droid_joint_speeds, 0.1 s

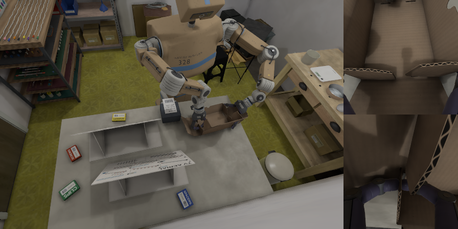R joints 101 0 -122 99 -60 -16 100, 426 -92 16, 37 -1 -93, 3 100 0, 0, tips 0 -8 129, 0 6 130. L joints 78 36 -99 79 -40 30 131, 426 110 29, -8 -74 -67, -99 14 -4, 126, tips 0 87 138, 0 -92 136. Torso joints 510. Base. Camera 757 -509 973, -44 27 -85, 44 90 6

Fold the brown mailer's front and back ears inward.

[0.00, 0.00, 0.00, 0.00, 0.00, 0.00, 0.00, 1.00, 0.000, 0.000, 0.000, 0.000, 0.000, 0.000, 0.00, -0.08, -0.02, -0.12, 0.00, 0.09, -0.07, 0.00, 0.000, 0.000, 0.000, 0.000, 0.000, 0.000, 0.000, 0.000, 0.000, 0.00]
